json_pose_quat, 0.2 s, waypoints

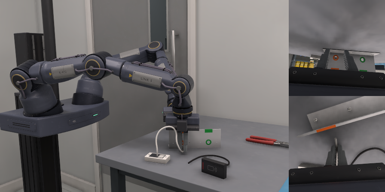R 688 -79 822, -3 9 -100, 94 34 0, 4. L 616 45 830, 37 -63 -68, 86 51 0, 34. Camera 1070 -971 1158, -51 85 -15, 86 51 -3
{"right": {"position": [0.688, -0.079, 0.822], "rotation": [0.037, -0.575, -0.817, -0.026], "gripper": 0.004}, "left": {"position": [0.616, 0.045, 0.830], "rotation": [0.347, 0.456, 0.795, -0.199], "gripper": 0.034}}

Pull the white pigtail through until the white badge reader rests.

{"right": {"position": [0.679, -0.067, 0.823], "rotation": [0.009, -0.545, -0.839, -0.007], "gripper": 0.000}}
